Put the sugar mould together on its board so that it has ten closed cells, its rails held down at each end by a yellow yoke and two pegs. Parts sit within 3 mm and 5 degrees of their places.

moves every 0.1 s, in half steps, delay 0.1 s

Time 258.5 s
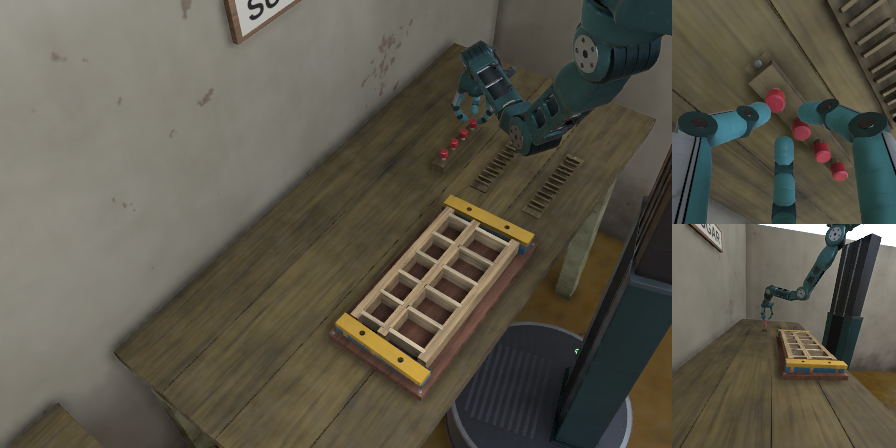C550 R570797584499600500469499405030t500478652i520512652m480512652e586741504

R501504504500502498500
hold
hold
hold
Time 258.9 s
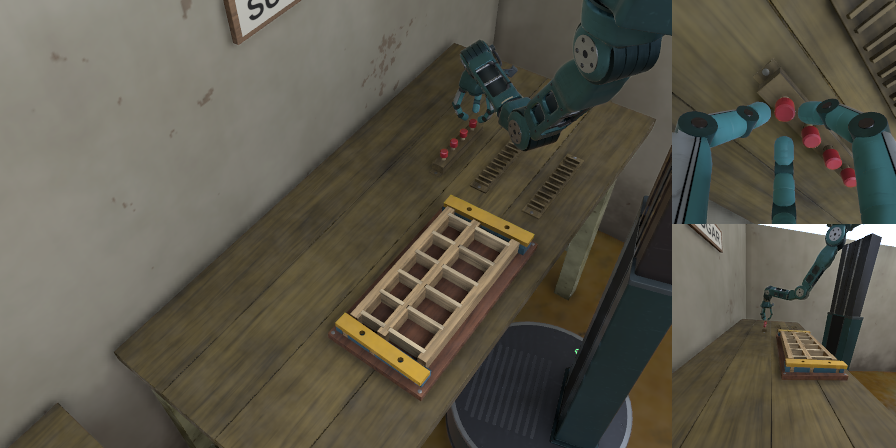C550 R571798585500600500467500406030t500478652i520512652m480512652e586740506

R500506500t500499500
R500514500
R500522498
R500528500
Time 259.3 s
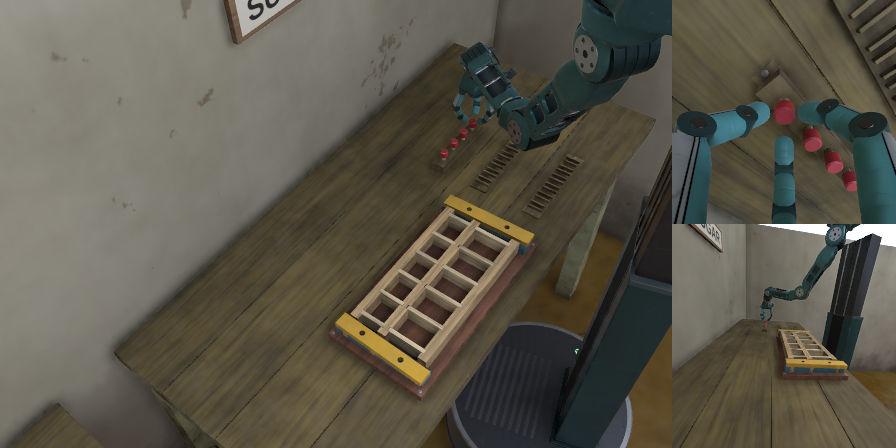C550 R571800585500600500467500406030t500477652i520512652m480512652e586740506

R500524500
R500514500502500500500
R500506500
hold
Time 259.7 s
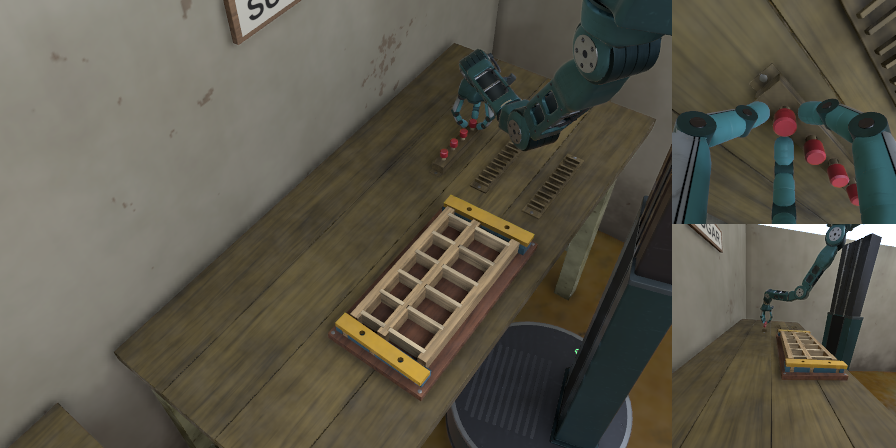C550 R571804585500600500467500406030t500477652i520512652m480512652e586740506

hold
Rt500503500i498499500m502499500
Rt500505500i493496500m504498500
Rt500505500i496498500m504498500
Rt500505500i496498500m504497500
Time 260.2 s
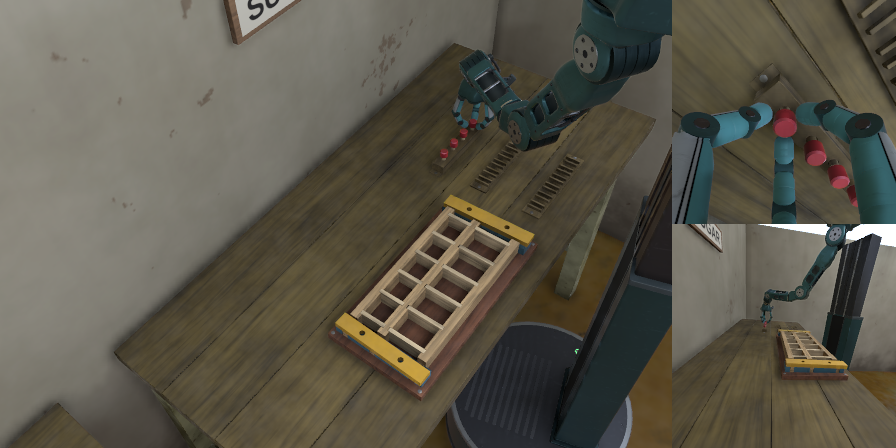C550 R570804585500600500467500406024t500480652i517510652m482510652e586740506

Rt500505500i496498500m504497500
Rm504497500
Rt500505497i494496496m507496496
Rt500513492i483490489m518490489
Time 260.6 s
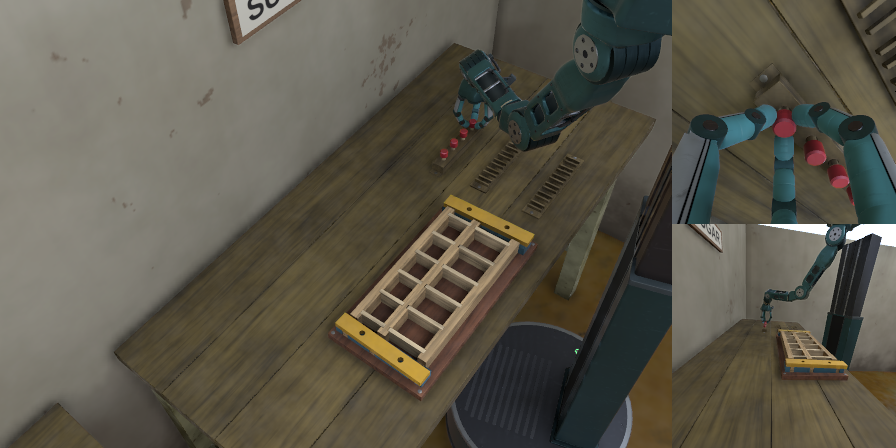C550 R570804585500600501467500406018t500483653i515508653m484509653e586740506

R500500500t500519489i477487484m524486484
R500488500t500517491i479488486m522487486
R500472500t500519490i477487484m524486483
R500452500t500520489i476486483m525486482
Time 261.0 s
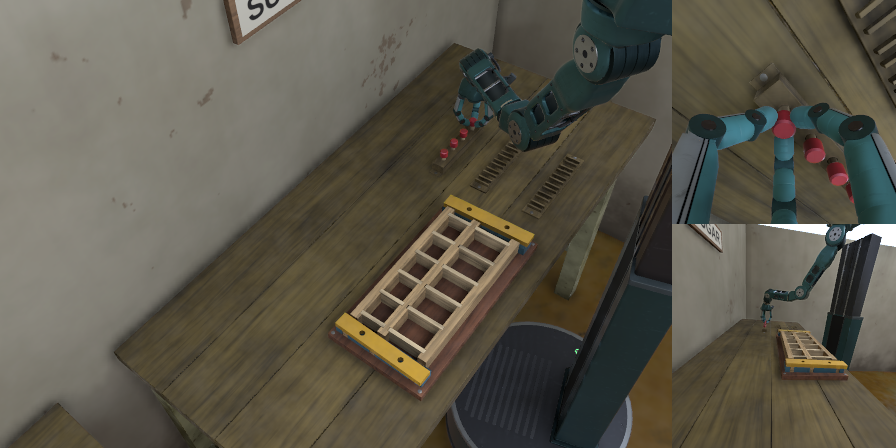C550 R570802585500600500467500406015t500485652i513508651m486508652e586740506

R502440498
R500448498
R500466500m525485482
R500484500
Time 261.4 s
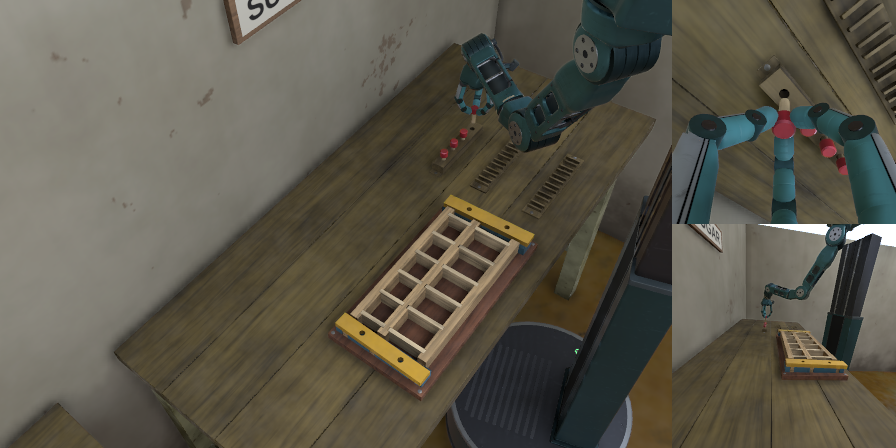C550 R571792585500600501467500406015t500485652i513508651m486508652e586740506

hold
R500500500
hold
R500498500
R499490494
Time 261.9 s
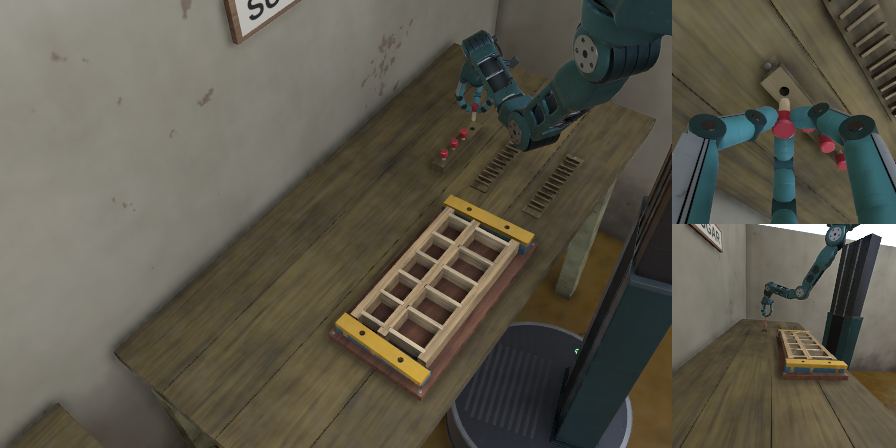C550 R571790585500600500467500406015t500485652i513508651m486508652e586740506

R497482485
R494478460
R488480435
R484488413
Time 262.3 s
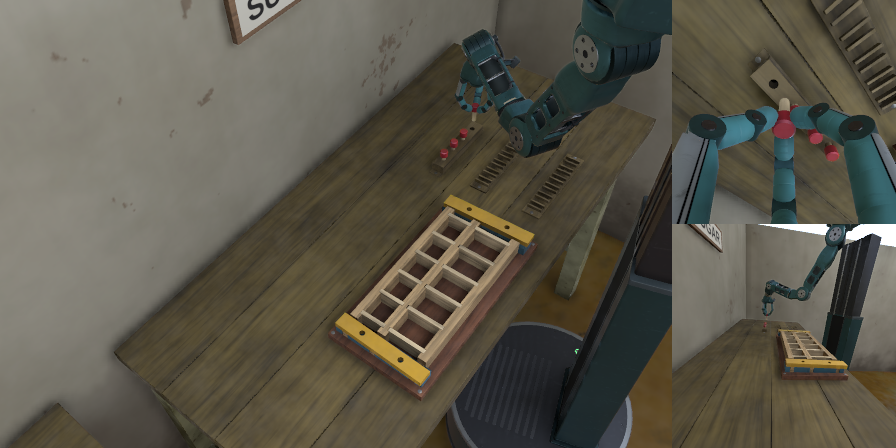C550 R570787579500600501467501406015t500485652i513508651m486508652e586741503

R482494403500500502500
R481498398
R481500398
R481502400
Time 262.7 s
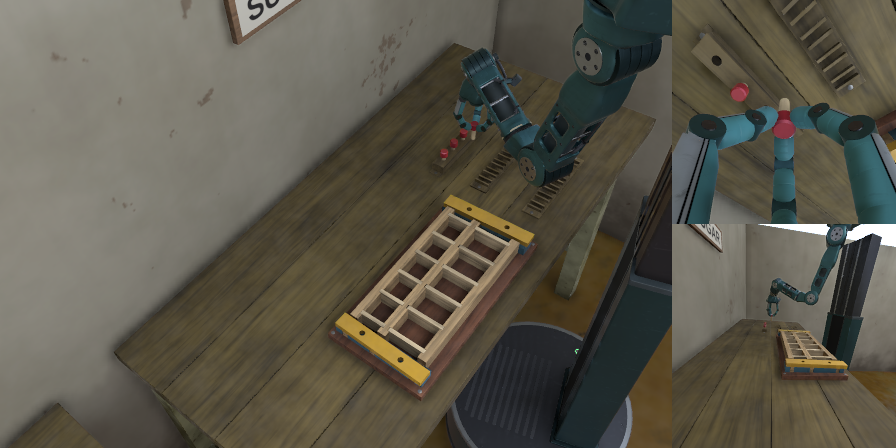C550 R566785559499600501467501406015t500485652i513508651m486508652e589747487

R481502400
R481502400
R481500400
R481500400500500502500
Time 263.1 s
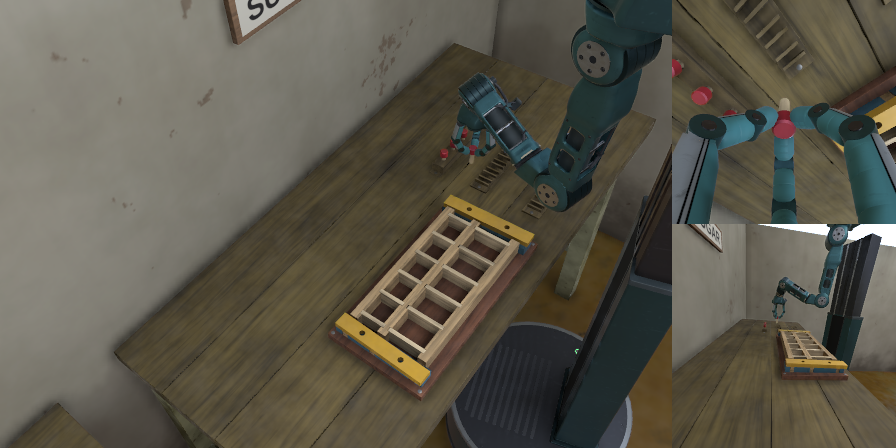C550 R562785537499600501467501406015t500485652i513508651m486508652e595750472

R483502401
R484506405
R484508413
R485512432
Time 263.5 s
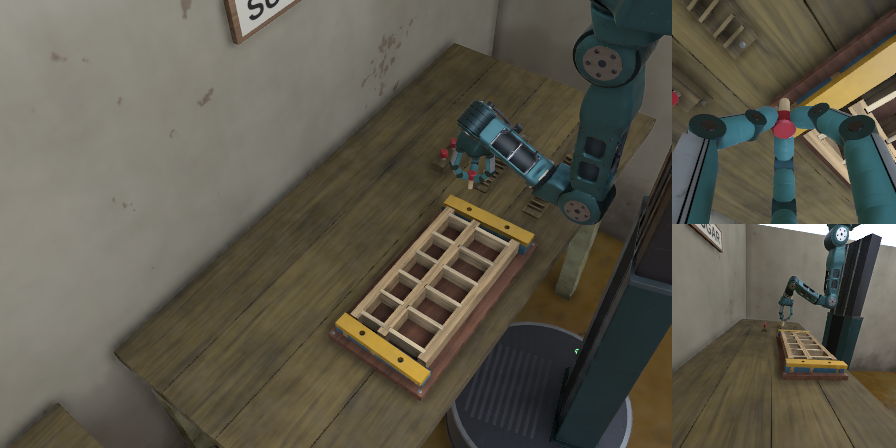C550 R559786516498600502467501406015t500485652i513508651m486508652e604749463

R489514451498500502500
R494514468
R495512483
R498508491
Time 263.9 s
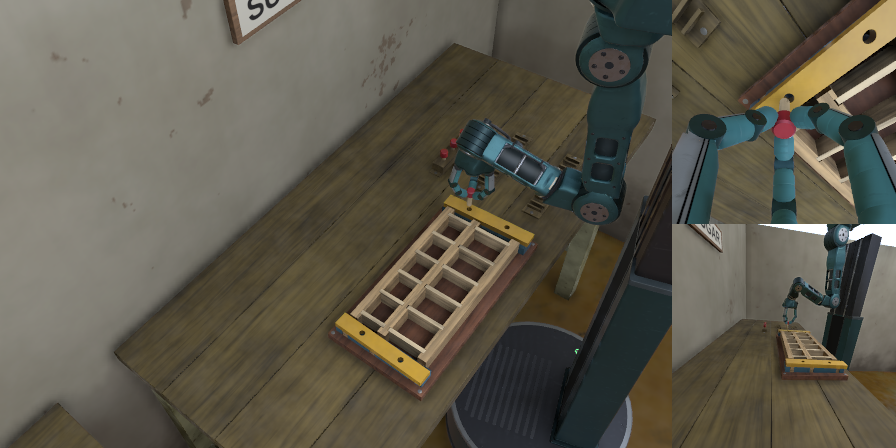C550 R557789506498600501467501406015t500485652i513508651m486508652e610749462

hold
hold
hold
R500504500
R502506500
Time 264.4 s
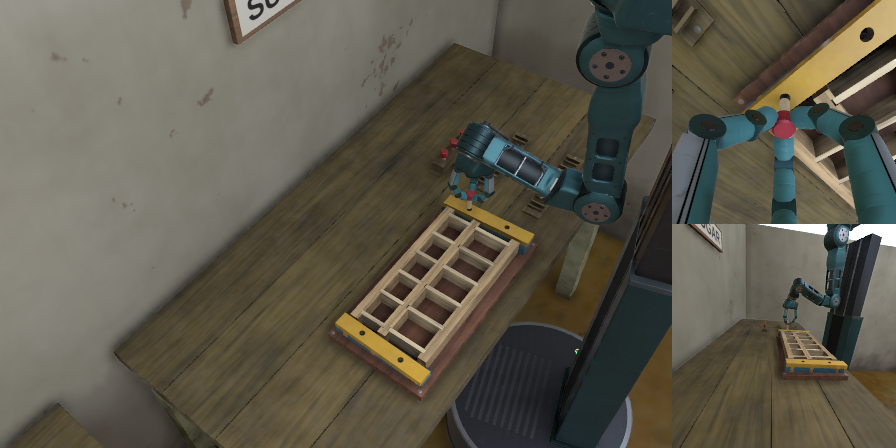C550 R557789506498600501467500406015t500485652i513508651m486508652e610749462

R502508498
R502510500
R500512500
R500514500
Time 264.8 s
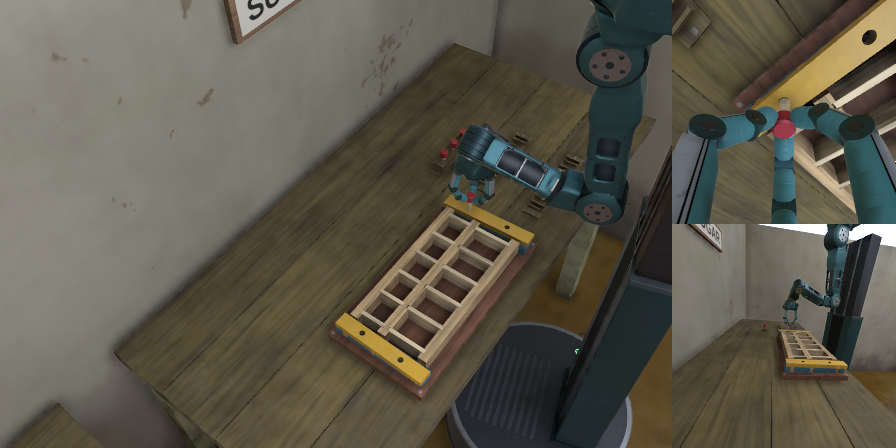C550 R557791506498600501467500406015t500485652i513508651m486508652e611749462

R496512497
R495512495
R496510497
R498512500
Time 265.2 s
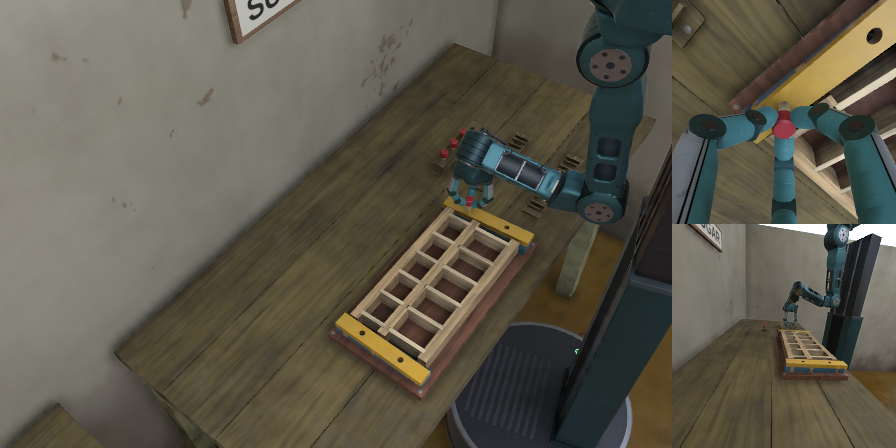C550 R556794505498600501467500406015t500485652i513508651m486508652e611749462

R500514500m525484482
R500518500
R500524500t500520488m526484481
R500528498500500500500
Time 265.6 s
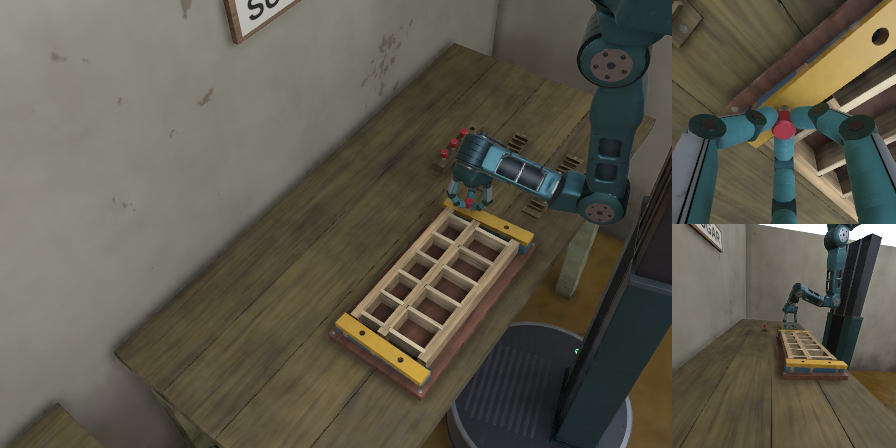C550 R556796505497600501467500406015t500485651i513507651m486508652e612748462

R500532498t500521488i476485483m526483480
R500534498t500522487i474485482m528483479
R500532498t500523487i473484481m529482478
R500528500t500523486i472484479
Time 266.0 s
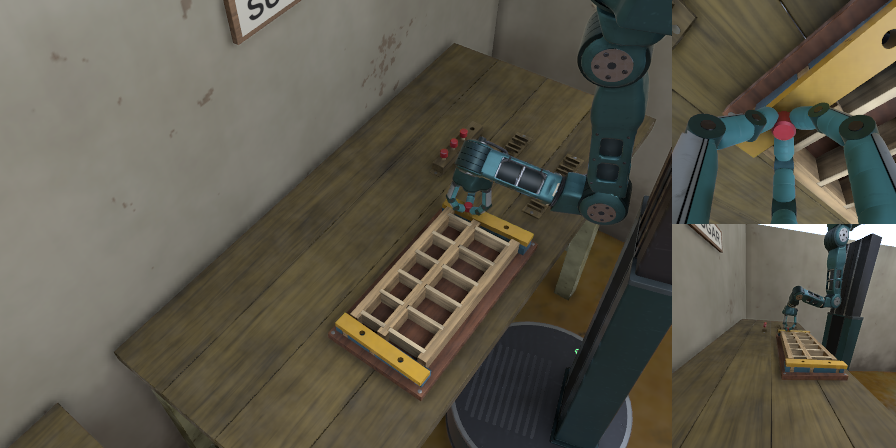C550 R556800505497600502467501406014t500485651i513507650m486508651e612748462

R500528500
R500526500
R500512500
R500500500
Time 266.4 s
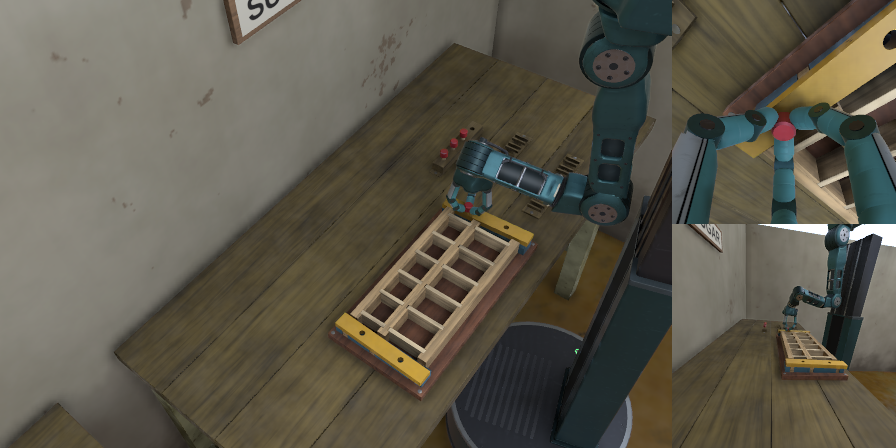C550 R556800505496600502467501406014t500485651i513507650m486508651e612748462

R500498500
hold
hold
Rt500518490i478487485m523487484
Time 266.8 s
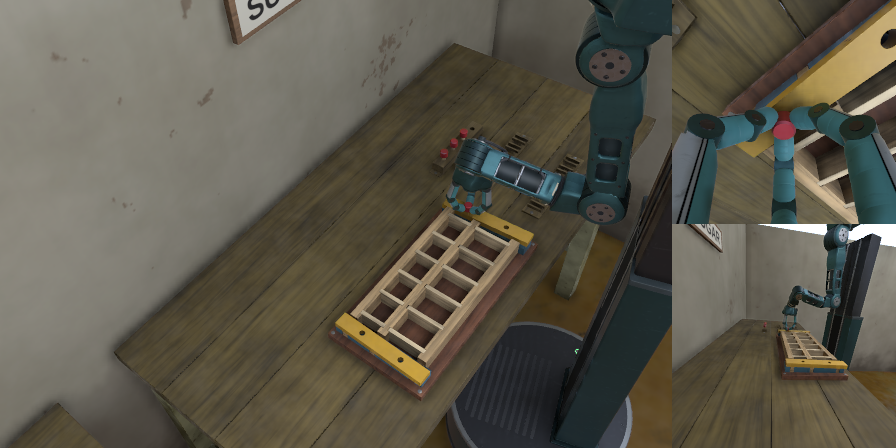C550 R556799505497600501467500406014t500485651i513507650m486508651e612748462

R500498500t500506497i492495496m509495496
Rt500499500i501500500m500500501
R500498500t500499500m499500500
Rt500499500i501501500m499501500
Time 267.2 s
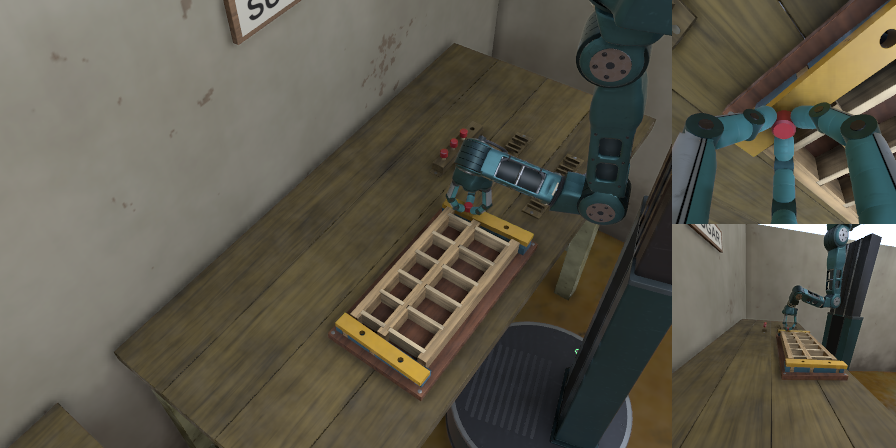C550 R556799505497600501467500406018t500483651i514508651m485509652e612748462

Rt500498499i501501499m499501499
Rt500496500i504502500m496502499
Rt500494501i505503501m495503500
hold
Ri503502501
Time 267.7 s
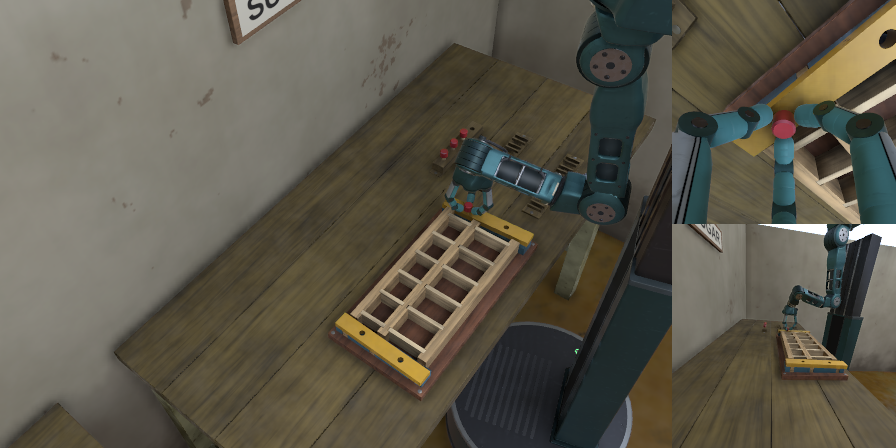C550 R556799505497600501467500406026t500479651i518510651m481511652e612748462

hold
hold
R500496500t500499500
R500486500
R501476504
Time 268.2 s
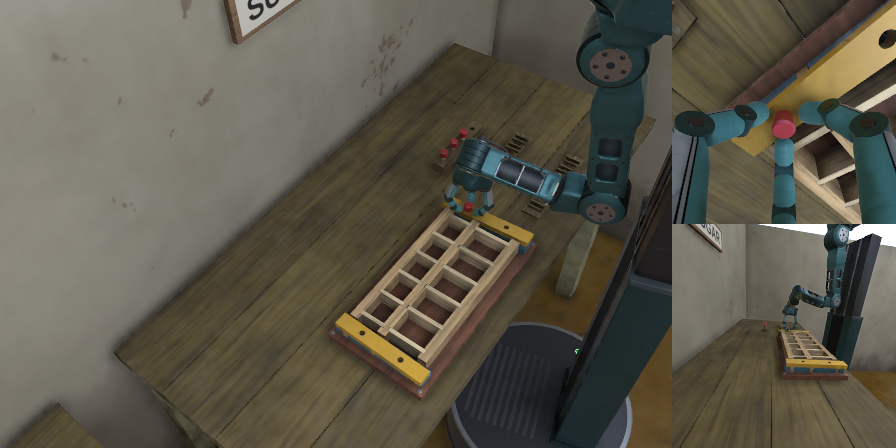C550 R556799505497600501467500406032t500476652i521512652m479512652e612748462

R499464524500508500500
R499458549500518500500
R498468575500528500500
R498486591498534498500
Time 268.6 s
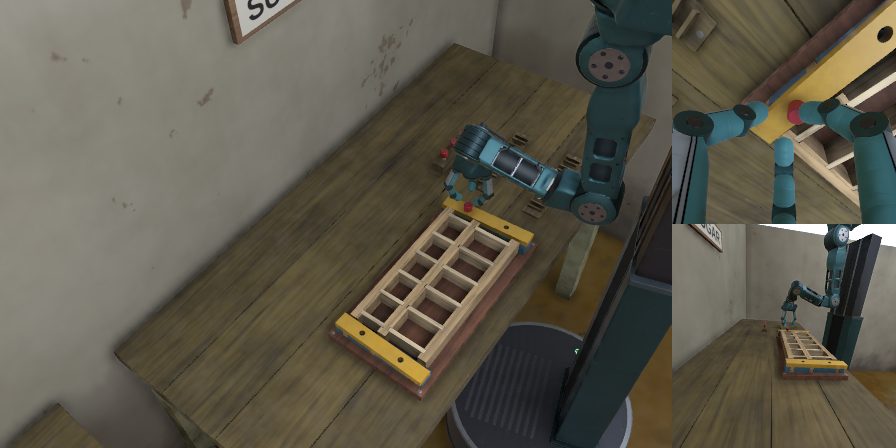C550 R556792510497600501461500408032t500475652i521512652m479512652e608749463

R499496598498536498500
R499498598500536498500
R500500596500534498500
R500500596500534498500
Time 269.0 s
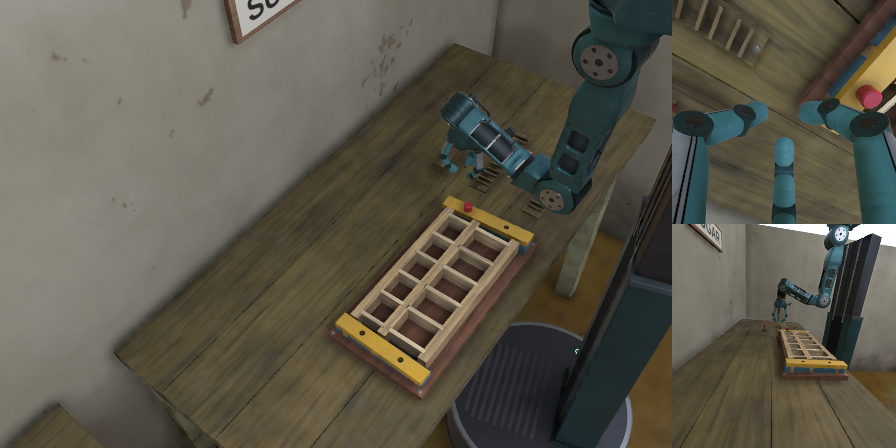C550 R556790530498600501439499421033t500475652i521512652m479512652e593749473

R500500596500536500500
R498500595500536500500
R498506593500534498500
R499514587500532498500
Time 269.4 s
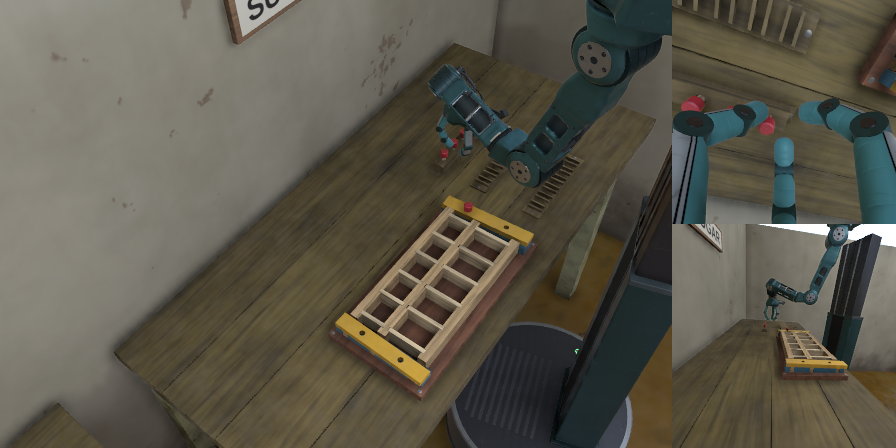C550 R556790551499600500420499440033t500475652i521512652m479512652e582745489

R499524569502526500500
R499530545502516500500
R500528520500508500500
R501520506
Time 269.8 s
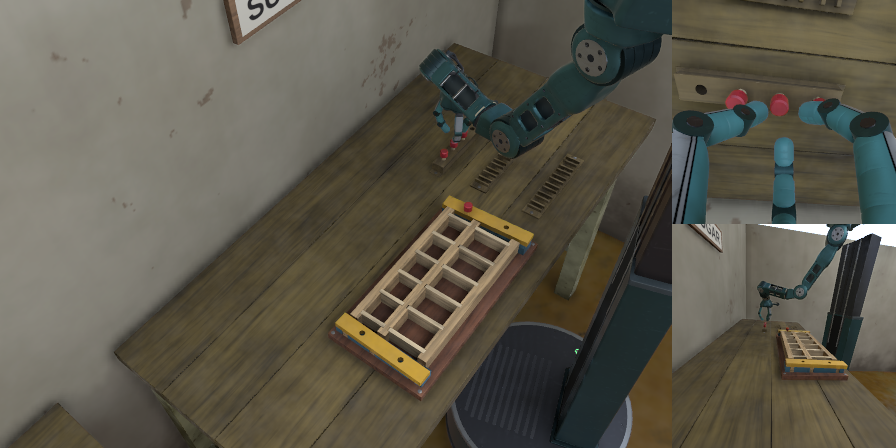C550 R555795566499600500410499456033t500475652i521512652m479512652e576739503

R500510500
hold
hold
R500508500t500501500i499499500m501499500
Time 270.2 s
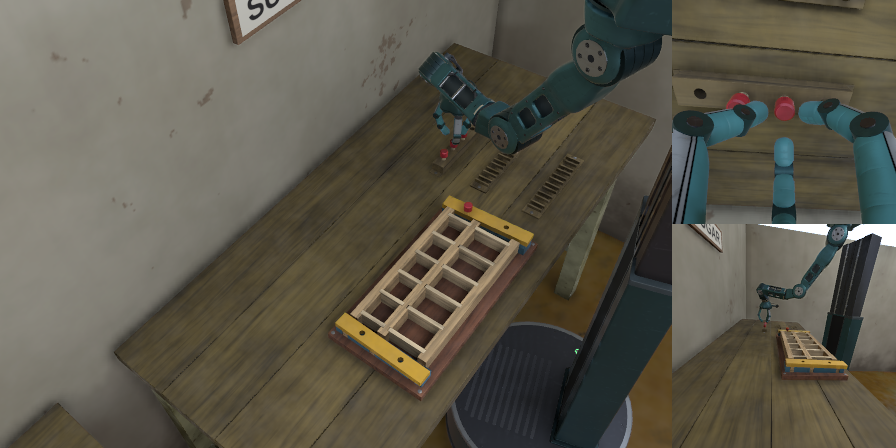C550 R555797567499600500410499457033t500475652i521512652m479512652e575738504

R500516500502500498500t500505499i494496498m506496498
R498524500t500501500i499499500m502499500
R498528498t500505498i493496497m507496497
R500522500t500499501i503502501m498501501
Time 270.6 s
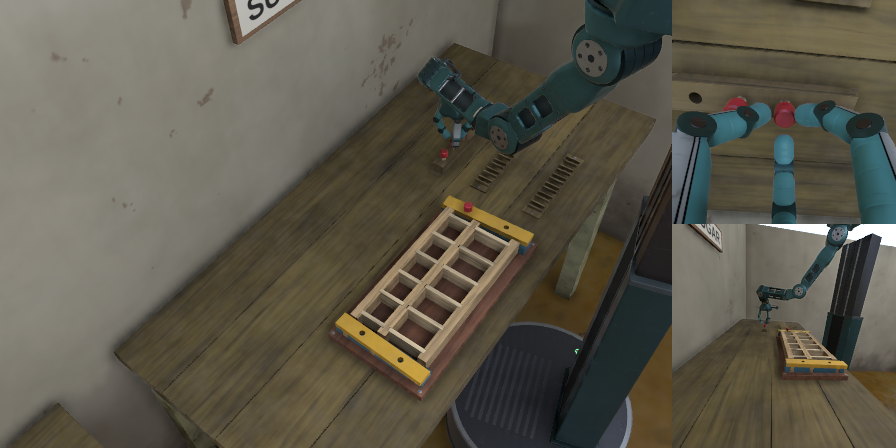C550 R555801567500600501410500457026t500478652i517510651m482510651e575738504

R500514500
R500508500
Ri502501501
Rt500499500
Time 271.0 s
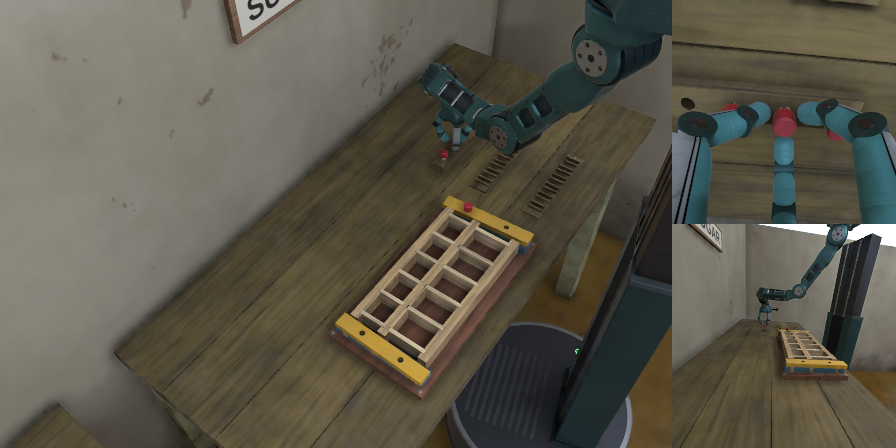C550 R555804567500600501410500457029t500477653i520511652m481511652e575738504

hold
hold
hold
hold
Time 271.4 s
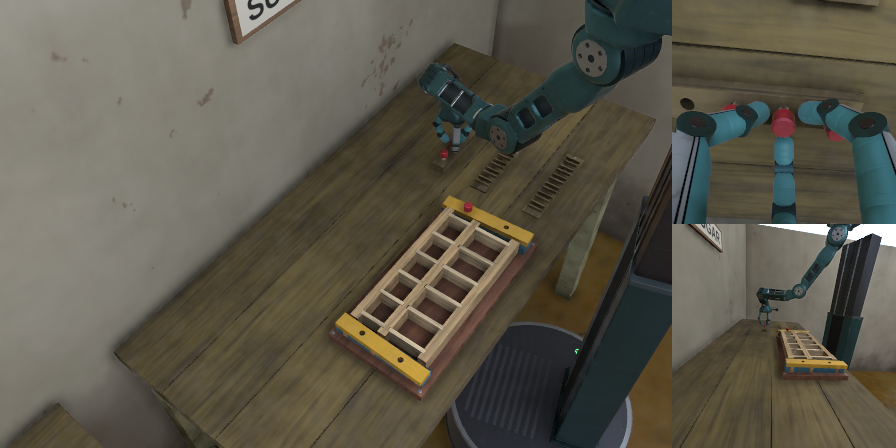C550 R555804567500600501410500457030t500477653i520512652m481511652e575738504

Rt500503500i498499500m502499500
Rt500505500i496498500m503498500
Rt500505500m504498500
Rt500505500i496498500m504498500
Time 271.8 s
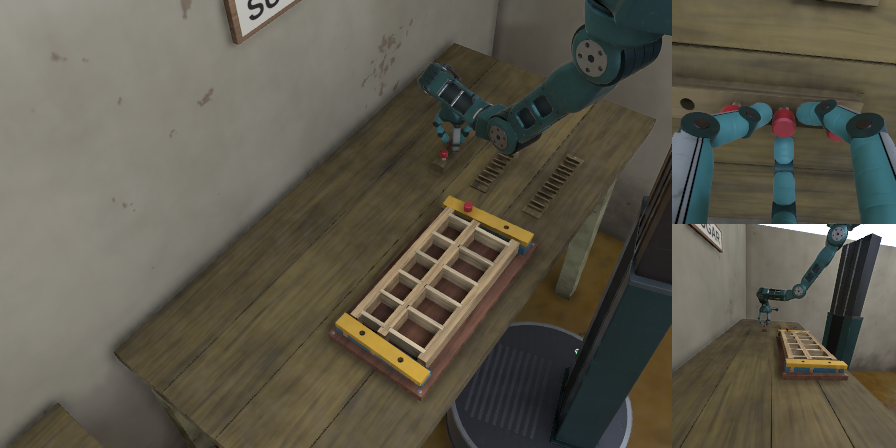C550 R555804567500600501410500457025t500480653i518510652m482510652e575738504

Rt500505500i496498500m504498500
Ri496498500m504498500
Rt500505498i494497497m506497497
Rt500513493i483490490m517490490
R500498500t500520488i475486483m524486483
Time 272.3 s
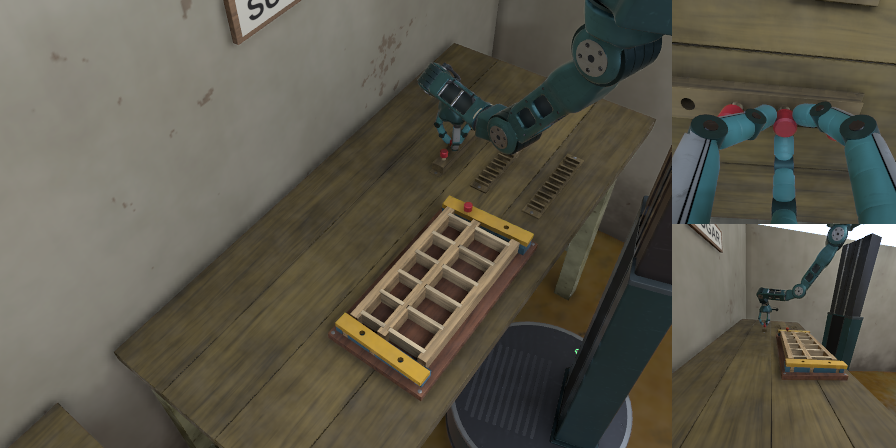C550 R555804567500600501410500457018t500484653i515509653m485509653e575738504

R500492500t500517490i478488486m521488486
R500484500t500516491i479488487
R500468500i479488486
R500454498t500517491i478487486m522488486
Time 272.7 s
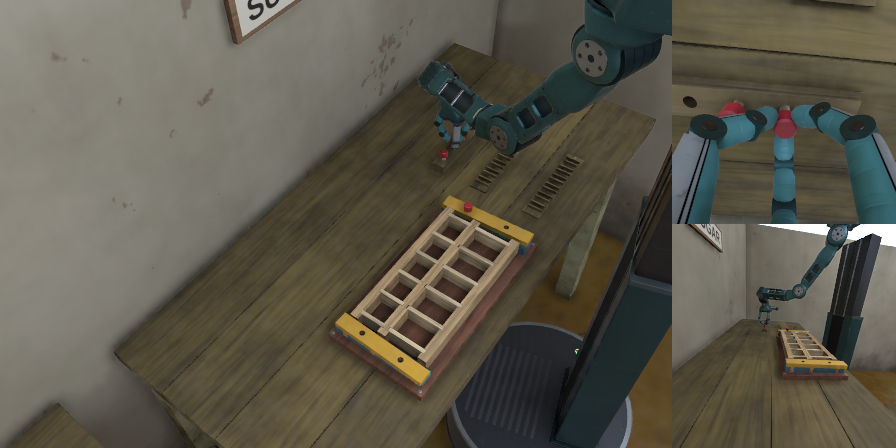C550 R555802567500600501410500457015t500485652i514508652m486508652e575738504

R500452498t500517490i478487485
R500458500
R500468500
R500480500t500518490i477487485m523487485
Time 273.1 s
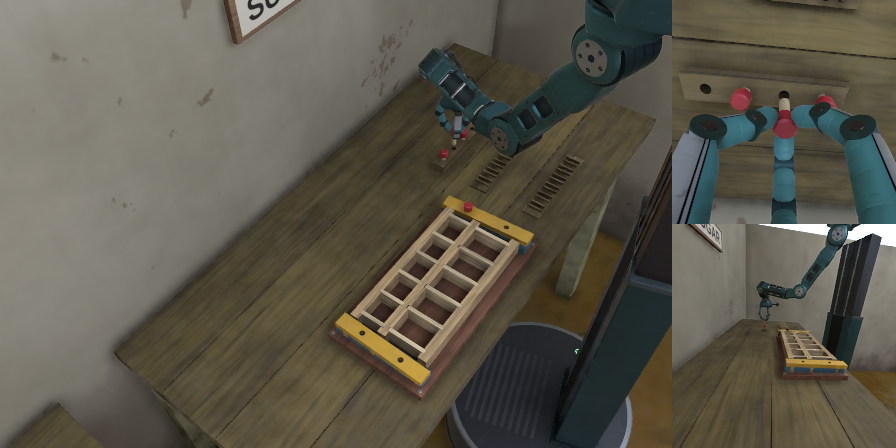C550 R555793567500600501410500457015t500485652i514508652m486508652e575739503

R500492500t500519490i476486484m524486484
Rt500519489i476486483m524486483
hold
hold
R495488495500498500500
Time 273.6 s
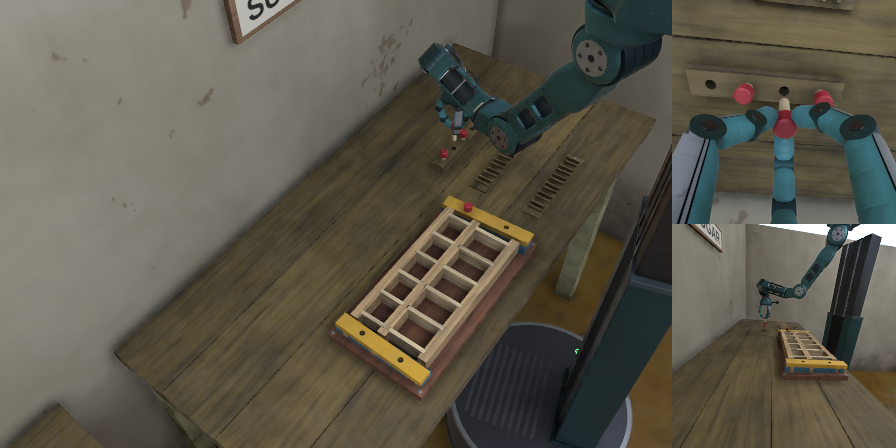C550 R555790567500600501410500457015t500485651i514508652m486508651e575739504

R486478487500494500500
R466476467500486500500
R444482444500476500500
R428490429500470500500
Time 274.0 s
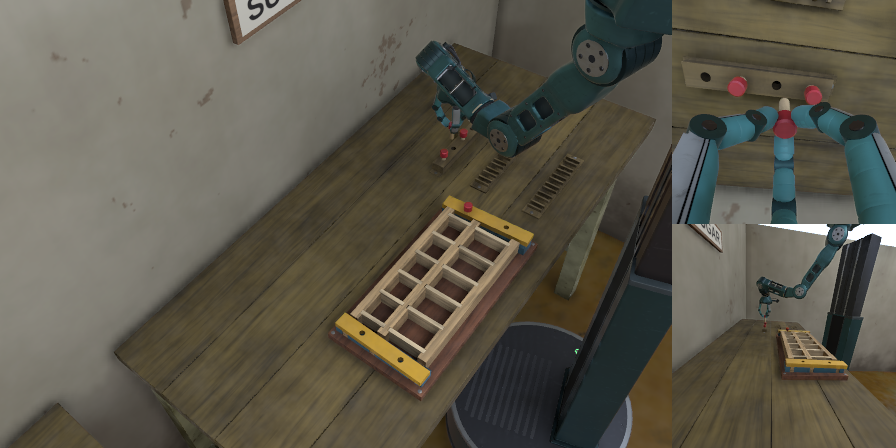C550 R552787563500600501412500452015t500485651i514508652m486508651e574739501

R424496420500468500500
R427500416500468500500
R429500415498468502500
R431500415498470502500
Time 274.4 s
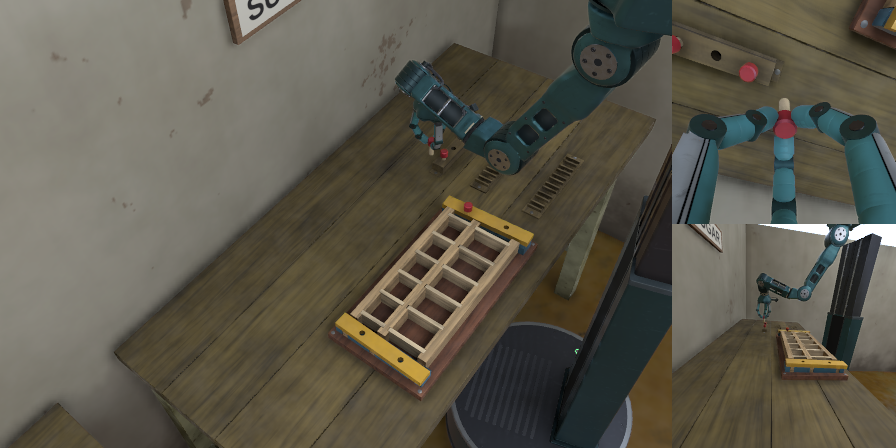C550 R536785547500600501425501433015t500485651i514508652m486508651e571742492

R434500412498470502500
R436502408498468500500
R438500408500468500500
R443500407500470502500
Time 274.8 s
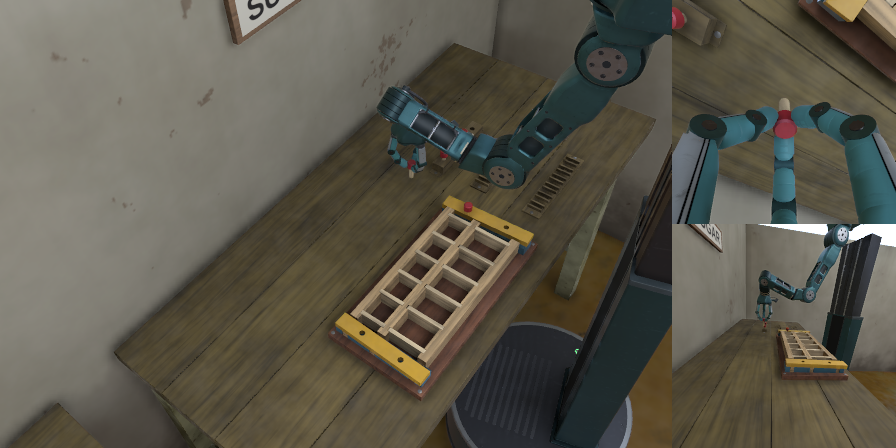C550 R522786528500600500443500418015t500485651i514508652m486508651e569743483

R445500404498470502500
R448502402498470500500
R450500403498470500500
R454500399498470502500
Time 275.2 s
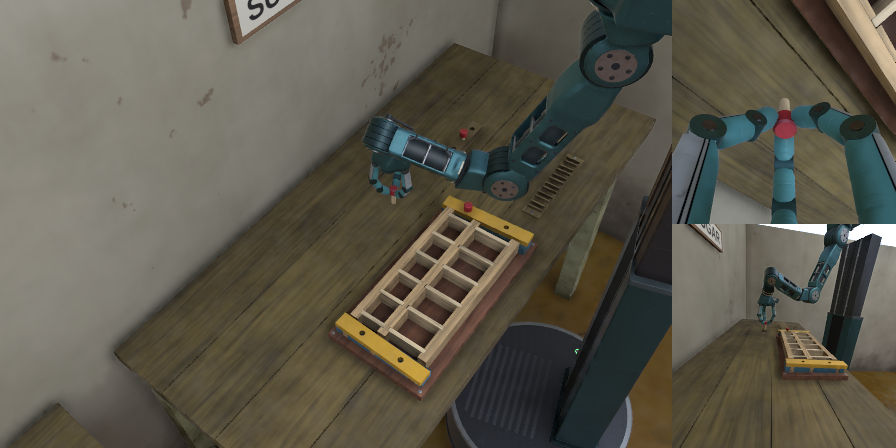C550 R510786507500600501463500407015t500485651i514508652m486508651e566743476

R457500398498470502500
R459500398498470500500
R461500397498470500500
R465500395498470502500
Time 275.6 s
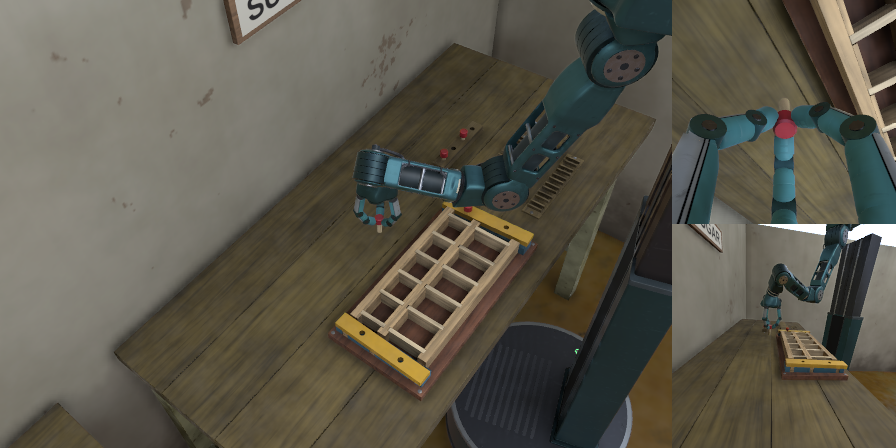C550 R501786485500600500485500401015t500485651i514508652m486508651e563742468

R468500394500470502500
R472500393500470500500
R474500393498470500500
R480500392498468500500
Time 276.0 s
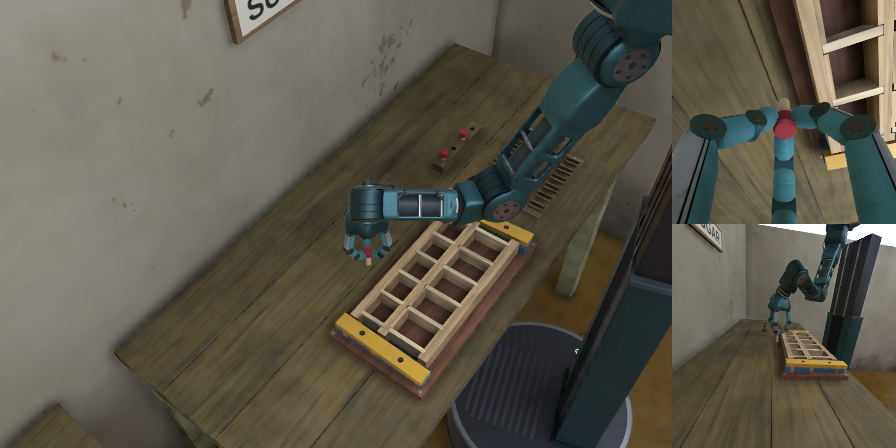C550 R494786462500600500507500400015t500485651i514508652m486508651e559740459

R482502393498468500500
R486504393498470500500
R489506400498472502500
R492510417498476502500
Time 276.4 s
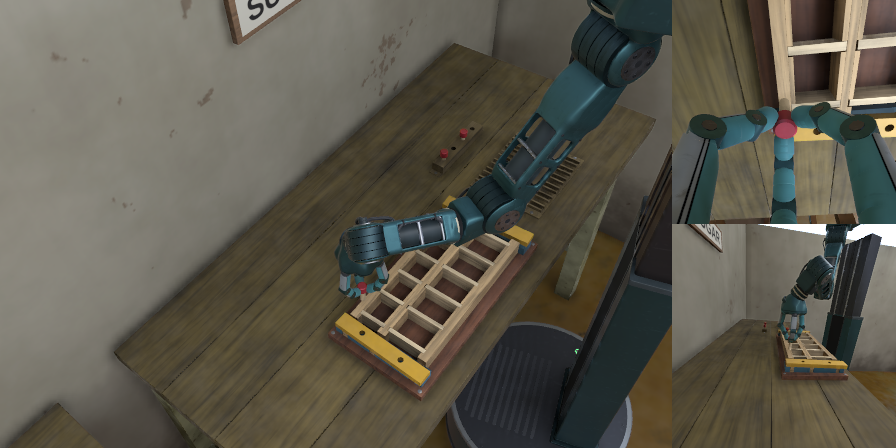C550 R490786439501600500530499405015t500485651i514508652m486508651e555736449

R496512438500482500500
R497514461500490500500
R498512479498494502500
R499508494
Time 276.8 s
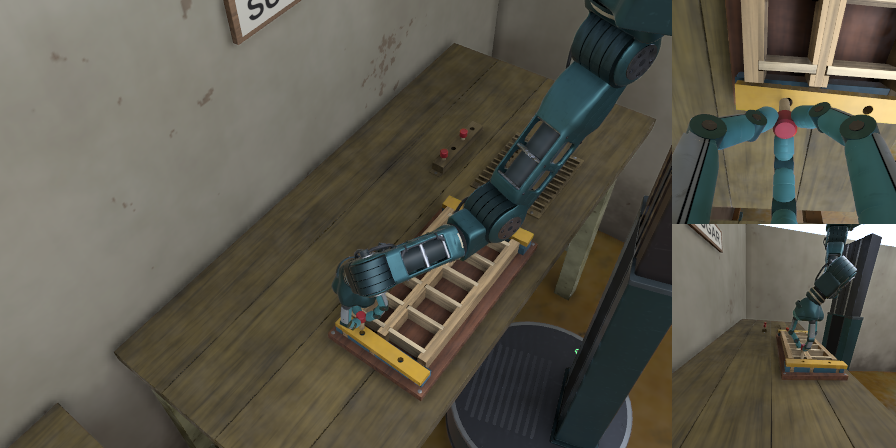C550 R489789425501600500543499410015t500485651i514508652m486508651e554732442

hold
hold
hold
R502502500
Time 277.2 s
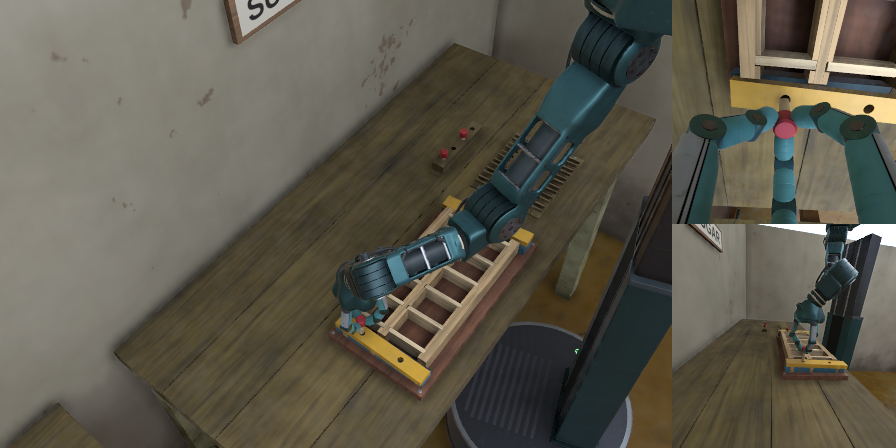C550 R489790424500600499544499410015t500485651i514508652m486508651e554733442

R502502500500500498500
R502506500
R500508500
R500512500
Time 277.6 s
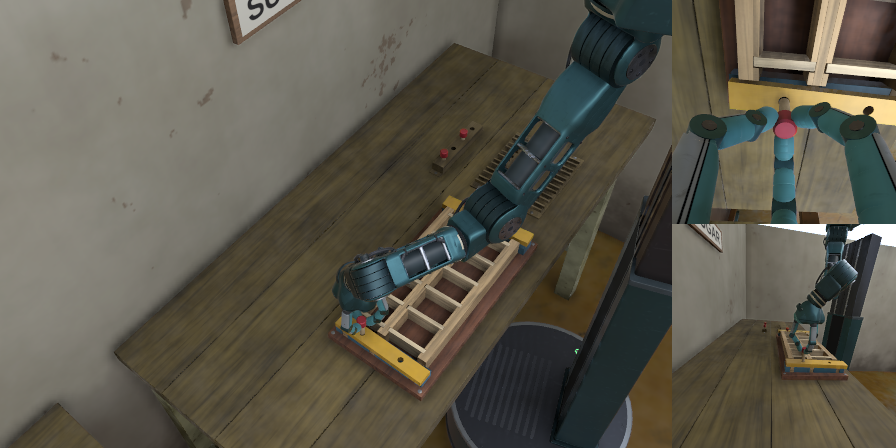C550 R489791424501600499544499410015t500485651i514508652m486508651e554733442

R500512500
R501512504
R502512511
R502512509
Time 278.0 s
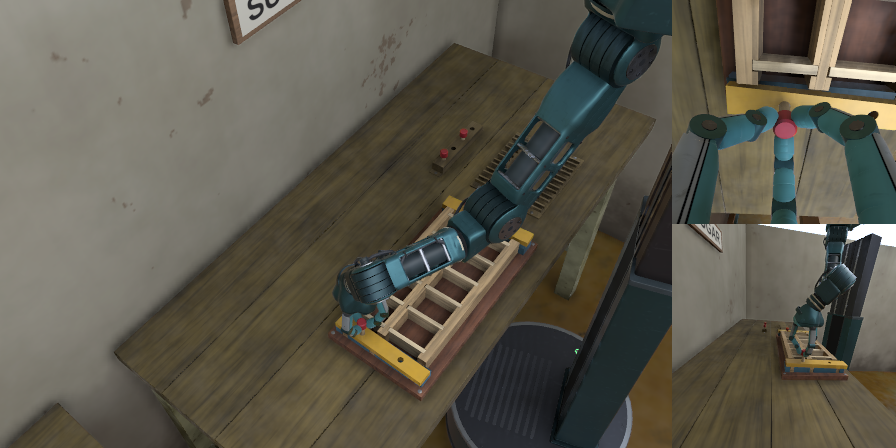C550 R490793424501600499544498410015t500485651i514508652m486508651e554733442

R501512504i475486483m525486483
R500514502
R500520500
R500524500i475486482m525486482
